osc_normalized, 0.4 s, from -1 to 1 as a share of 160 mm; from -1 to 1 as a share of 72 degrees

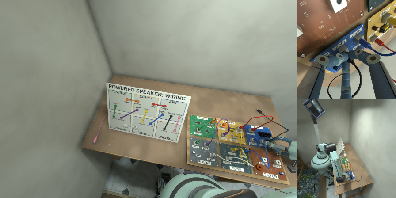R 326 -375 59, 47 42 -78, 63 46 63, 3, tips 0 -4 143, 11 6 145, -12 5 145. Base. Camera 36 224 754, 53 11 -84, 20 -98 0

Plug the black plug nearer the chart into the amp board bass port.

[-0.005, -0.001, -0.025, 0.000, 0.000, 0.000, 0.86, 0.000, -0.016, 0.009, 0.019, 0.008, 0.016, -0.024, -0.001, 0.016, 0.000, 0.000, 0.000]
